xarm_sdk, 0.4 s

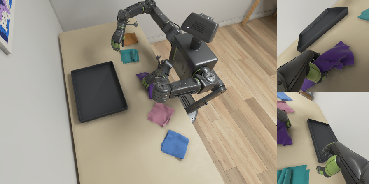R 430 -291 949, -1 1 -100, 71 71 0, 41, tips 15 19 124, 21 75 125, 4 75 125, -12 76 122, -28 78 109. L 303 -18 794, 1 -1 -100, -100 3 -1, 27, tips 16 -30 123, 21 -72 125, 4 -72 125, -13 -72 122, -28 -72 109. Base. Camera 619 626 1835, -18 -49 -85, -94 33 0
right.set_servo_cartesian([430.0, -291.3, 949.0, 179.9, -0.6, 134.9])
right.set_gripper_position(365)
right.move_thumb(15.2, 18.9, 124.0)
right.move_index(21.3, 75.0, 125.3)
right.move_middle(4.1, 75.2, 125.1)
right.move_ring(-12.4, 75.7, 121.6)
right.move_little(-27.6, 77.6, 109.4)
left.set_servo_cartesian([303.4, -18.2, 793.7, -179.6, -0.6, -91.7])
left.set_gripper_position(242)
left.move_thumb(15.8, -30.0, 122.8)
left.move_index(21.2, -72.3, 124.6)
left.move_middle(4.1, -72.4, 124.5)
left.move_ring(-12.7, -71.8, 121.8)
left.move_little(-27.8, -72.2, 109.1)
base.move(0.0, 0.0, 0.0)

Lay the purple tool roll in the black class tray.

right.set_servo_cartesian([429.9, -291.4, 948.9, 179.9, -0.6, 134.9])
right.set_gripper_position(367)
right.move_thumb(15.3, 18.7, 124.0)
right.move_index(21.2, 74.6, 125.3)
right.move_middle(4.1, 75.3, 125.1)
right.move_ring(-12.3, 75.5, 121.6)
right.move_little(-27.6, 77.5, 109.4)
left.set_servo_cartesian([302.9, -18.2, 792.3, -179.8, -0.5, -91.8])
left.set_gripper_position(74)
left.move_thumb(16.5, -40.8, 120.9)
left.move_index(21.2, -61.8, 123.1)
left.move_middle(4.1, -67.1, 123.4)
left.move_ring(-12.7, -65.2, 121.7)
left.move_little(-27.9, -67.2, 109.1)
